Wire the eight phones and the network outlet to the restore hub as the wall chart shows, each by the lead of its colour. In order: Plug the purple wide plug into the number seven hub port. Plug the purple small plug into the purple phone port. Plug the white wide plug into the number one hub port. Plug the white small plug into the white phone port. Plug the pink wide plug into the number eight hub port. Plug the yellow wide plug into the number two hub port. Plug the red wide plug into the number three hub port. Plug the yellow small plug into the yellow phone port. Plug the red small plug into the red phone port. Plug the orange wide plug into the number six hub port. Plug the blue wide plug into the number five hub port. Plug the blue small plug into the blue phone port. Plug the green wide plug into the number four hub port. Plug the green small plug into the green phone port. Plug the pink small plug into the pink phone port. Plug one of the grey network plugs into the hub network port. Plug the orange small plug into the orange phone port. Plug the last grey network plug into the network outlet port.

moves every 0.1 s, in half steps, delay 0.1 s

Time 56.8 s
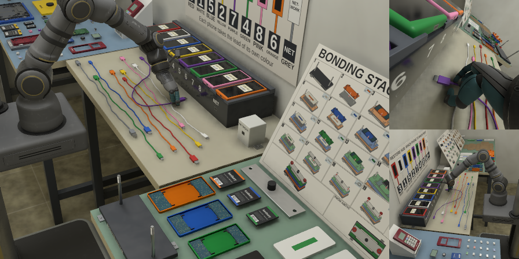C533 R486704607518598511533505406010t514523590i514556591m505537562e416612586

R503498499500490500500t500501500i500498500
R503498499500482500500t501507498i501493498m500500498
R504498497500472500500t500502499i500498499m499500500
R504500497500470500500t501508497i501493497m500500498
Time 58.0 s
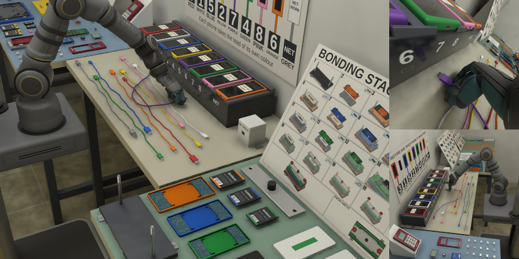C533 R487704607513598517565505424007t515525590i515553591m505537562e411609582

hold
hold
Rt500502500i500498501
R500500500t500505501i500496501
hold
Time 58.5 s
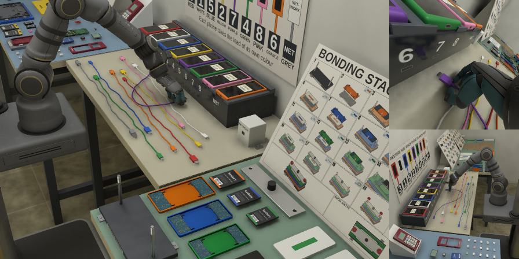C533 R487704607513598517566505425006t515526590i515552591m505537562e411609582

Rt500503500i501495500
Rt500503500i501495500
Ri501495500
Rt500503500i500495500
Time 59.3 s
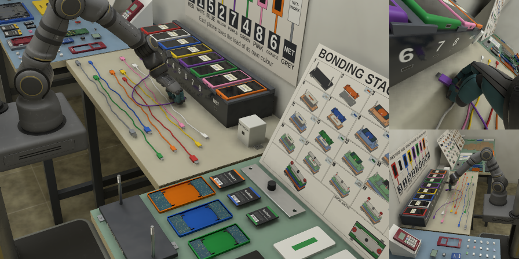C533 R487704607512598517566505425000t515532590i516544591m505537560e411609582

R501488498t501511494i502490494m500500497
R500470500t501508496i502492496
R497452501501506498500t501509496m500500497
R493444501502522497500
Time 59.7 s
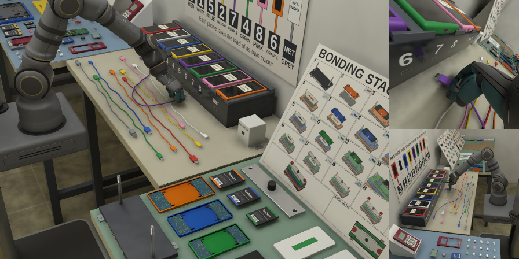C533 R487701607513598517566505425000t515532590i516544591m505537558e410608582

R490452501501536494500
R502474508501536494500i502491495m500500498
R517498514500524496500e532516509
R523510513
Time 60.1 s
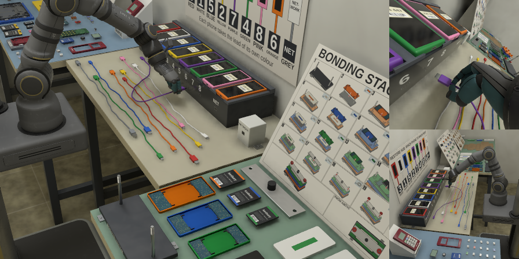C533 R486694607519597515551504414000t515532590i516544591m506537555e407607582

R517508507500504500500t501510495m500501498
R508504502500502500500
R502500501
hold
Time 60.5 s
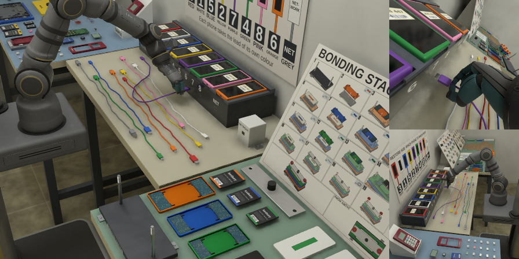C533 R489696609519597515549503413000t515532590i516544592m506538553e411609583

hold
R506500501502504501500
R510500503503508502500
R513502505503510502500
R514502508
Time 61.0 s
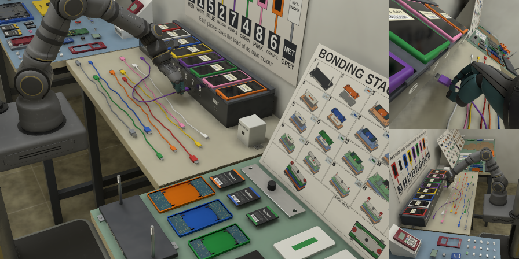C533 R490696609519597515547504412000t514532590i516544592m506538553e412610583

R514500508502504501500
R512500507
hold
Rt502512494i502489493
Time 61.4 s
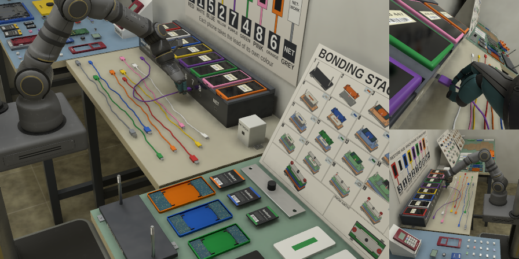C533 R492696610519597515544506410000t514532590i516544592m506538553e415611584

Rt503514492i503487491
Rt503516490i503485489
Rt504517489i504483487
Rt505519487i505481485
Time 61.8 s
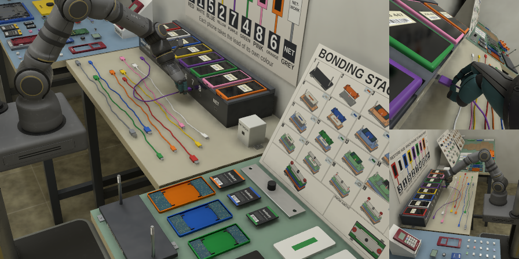C533 R492696610519597516544506410000t513533590i516544592m506538553e415611584

R505502507500496500500
R508502511500492500500
R513502514500490500500
R519502515
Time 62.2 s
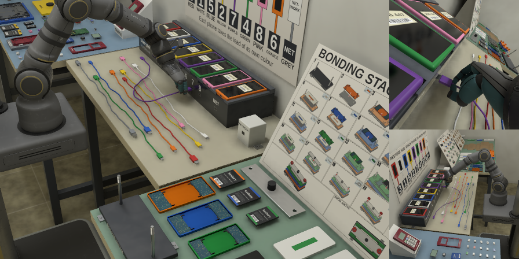C533 R492696611519597516545506411000t513534589i516544592m506538553e415611584

R523502517500494500500
R523502517500494500500
R521500516t505515491
R517498514
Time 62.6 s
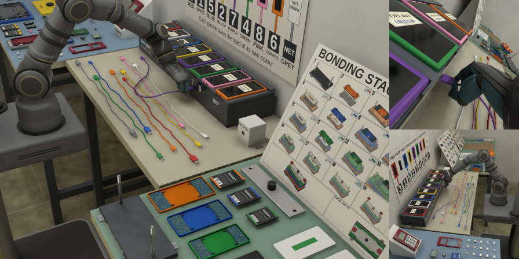C533 R493697611518597516547506412000t513537587i516544592m506538553e416612584

R512496511
R505496507t506514493i505481484
R502494501t507511496
R500494500i505482484
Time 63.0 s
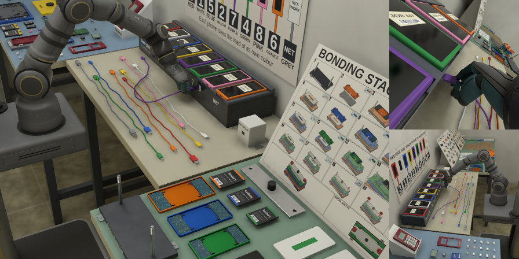C533 R493697612518597517548506413000t511541583i516542592m506538553e416612585

hold
Rt506511496i505482483
hold
Rt505511496
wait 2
R504496497t504503500i503490489m500500501
R502498497t502489506i500506497m500500504
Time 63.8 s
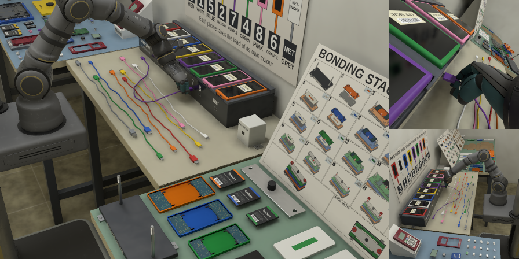C533 R493697612518597517549506413000t512541583i516542593m505538553e416612584

R500500496t501480507i498518499m500499505
R498502495t501477507i498519499m500499508
Rt502479505i498515499m500499508
Rt501491501m500500505
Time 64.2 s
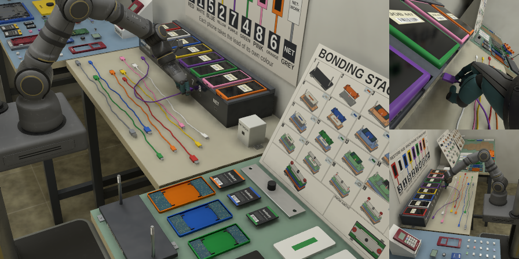C533 R493697612518597517549506413008t513526590i514556592m505537558e415612584

Rt500498500i500501500m500500501
hold
Ri500498501
Ri500499500
R501498498i500499500
R501496498
R502494497
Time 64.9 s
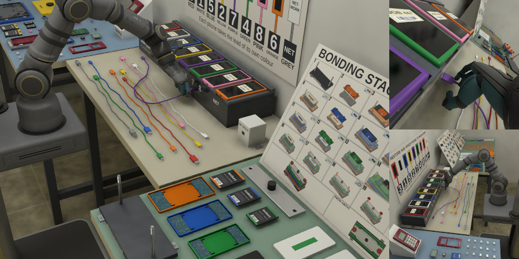C533 R493697611518597517549506413019t514518591i514561591m506537562e415611584

R501494498
R501494498
hold
hold
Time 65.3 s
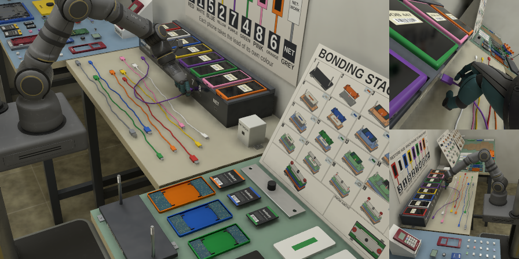C533 R493697611518597517549506413018t514518591i514561591m506537562e415611584

hold
R502500497500492500500t500503500i500497500
R501500494498486499500t501505500i501495500
R501500489498480499500
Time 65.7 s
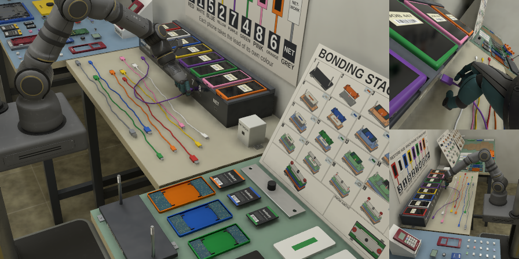C533 R493696611518597517551506414016t514519591i514559591m506537562e415611584

R501502489498478499500i500495500
R503500490498478499500t500502500i500497500
R502500492498480499500t500502500
hold
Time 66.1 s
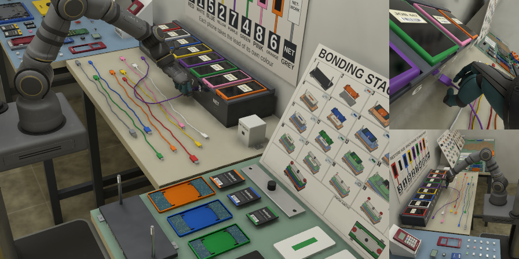C533 R493697609517597518561504421010t515523591i515554592m506536562e412610582

Rt500503498i501495498m500500499
Rt500501500i500499500m499500500
Rt500503499i500497499
Rt500499501i500502501m500500501
hold
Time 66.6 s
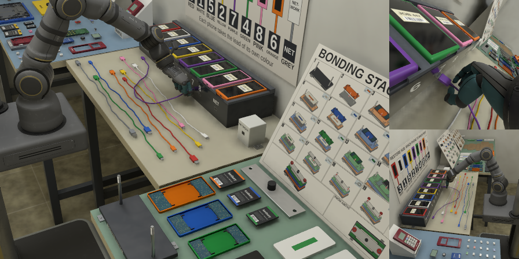C533 R493697609516597518564504423005t515526590i515551591m505536562e412609582

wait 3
R503498499
hold
hold
R501500498
hold
hold
Rt500505500i500495500
R502500501
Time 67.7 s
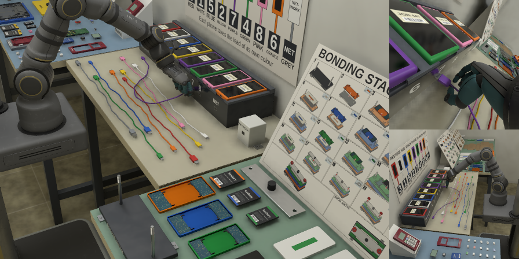C533 R493696609516597518564504423007t515525591i515553592m505536563e412609582

Ri500495500
Rt500503500i501495500
Ri501495500
Rt500503500i501495500
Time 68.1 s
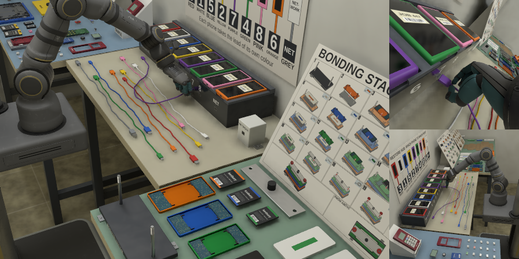C533 R493697609516597518564504423000t515530591i516547592m505536563e412609582

Rt500503500
Rt500503498i500496498m500500499
Rt501504497i501496497m500500498
Rt501505497i501494497
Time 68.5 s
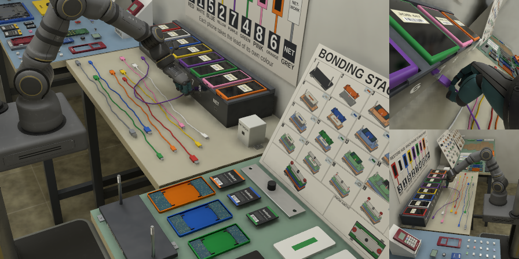C533 R493697609516597518564504423000t514531591i516544592m505536562e412609582

Rt501506497i501494496m500500498
Rt501507497i501493496m500500498
Rm500500498
Rt501508496i501492495m500500498
hold
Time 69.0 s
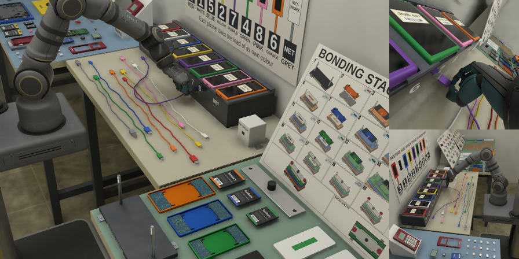C533 R493697609516597518564504423000t515531591i518544593m505537559e412609582

Rt501509495i499491493
R502498508501498498500t502510495i497490493m500500499
Rt502511494
R502500505t504511494i500489492
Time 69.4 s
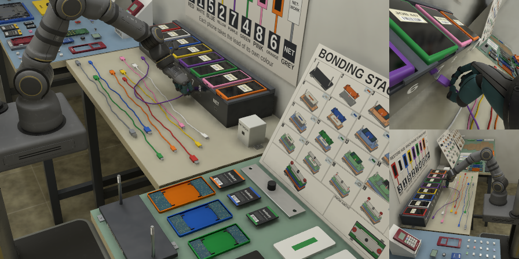C533 R493696609516597519564504423000t514533590i517542591m505537558e411609582

Rt502510495i501491494m500500499
Rt503511494i502490493
Ri502490493
Rt502512494i502489493m500500499
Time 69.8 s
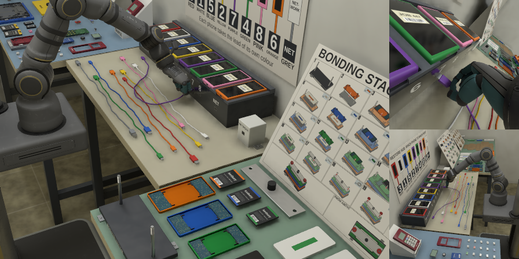C533 R493697609516597518564504423000t514534590i517541591m505537557e412609582

Rt502512493i502489492
Rt503513493
Rt502509494i501492494m500500501
Rt501499498i500503498m500500503
Rt501491500i499512500m500500505
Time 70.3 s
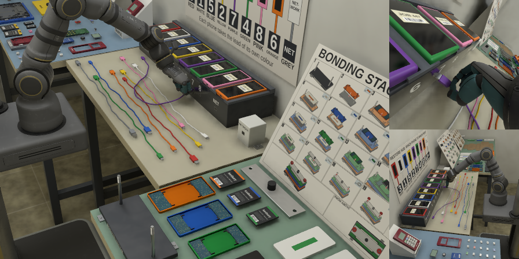C533 R493697609516597519564504423000t514534590i517541591m506537556e412609582

Rt500489501i498513501m500500505
Ri498511502
Rt501495501i499505501
Ri499501500
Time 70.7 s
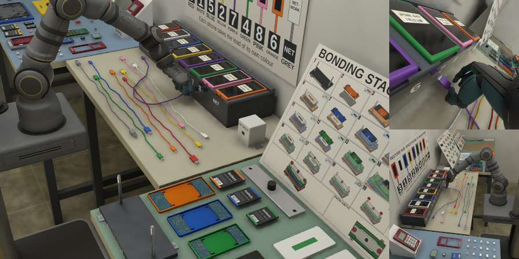C533 R493697609517597519564504424008t514525590i515554591m506536562e412609582

Ri500499500
Rt502501500
Ri500499500
hold
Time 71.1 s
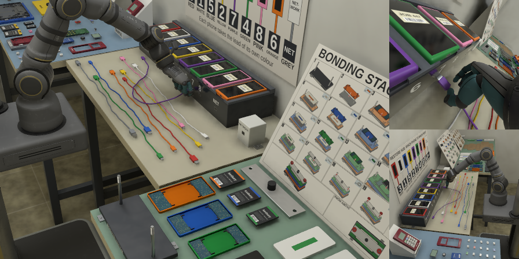C533 R493697609516597519564504424010t514523591i515554592m506536562e412609582

Rt501502500
R503500499
hold
hold
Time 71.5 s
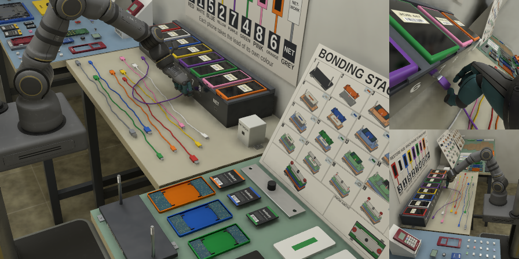C533 R493697609516597519564504424009t514524591i515554592m506536562e412609582

Rt502502499
hold
R502500501500502500500
R498500503498508499500
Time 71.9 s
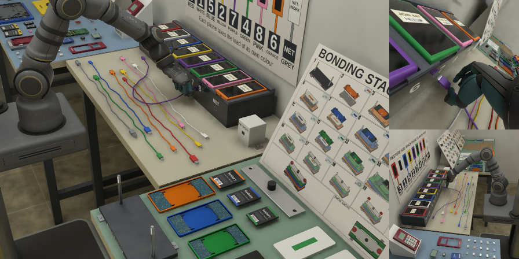C533 R493697609516597519564504424008t514525590i515554592m506536562e412609582

R496500507498516499500
R493500508498520499500
R493500508498520499500t502501500
R495504504498518499500
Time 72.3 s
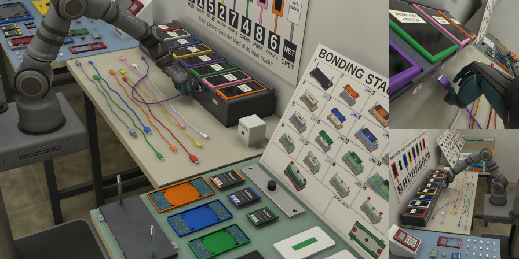C533 R492697610519597516558503418007t514526590i515554592m506536562e412610583

R498506503498514499500t502500500
R499508502
R500508500
R502506501
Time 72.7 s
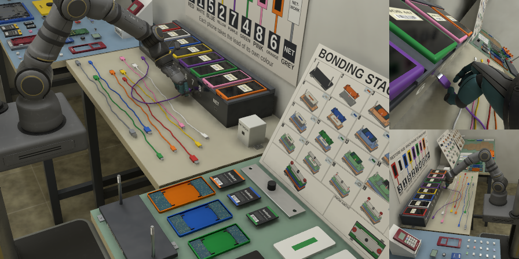C533 R492698610521597514551501414007t516526590i515554592m506536562e414611585

R502504501
R502502501t500500501
hold
hold
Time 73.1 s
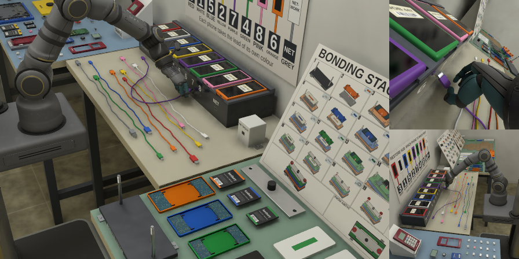C533 R492698610520597514551501414007t515525591i515554592m506536562e414611585

hold
hold
Rt500500499
hold
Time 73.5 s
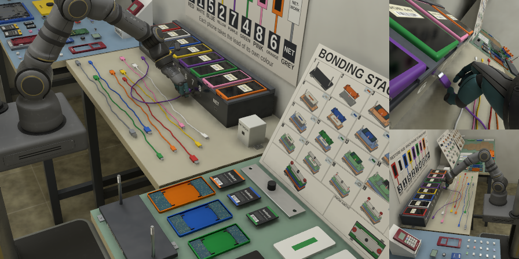C533 R492698610520597514551501414007t515525591i515554592m506536562e414611585

hold
hold
Rt499499500
R500500500501502498500
